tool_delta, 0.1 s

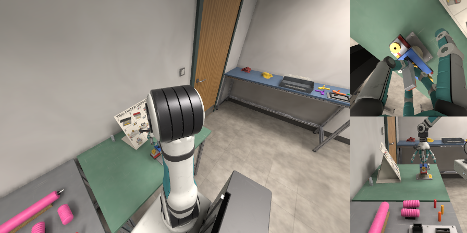R -107 624 498, 1 100 -2, 75 1 66, 17, tips 0 -17 146, 89 -29 145, 9 13 146, -10 14 146, -89 -29 145. Base. Camera 771, 0 63 78, 100 0 0

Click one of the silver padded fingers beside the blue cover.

R501500503500500500485t500516490i500500500m494489493r506485491l500500500
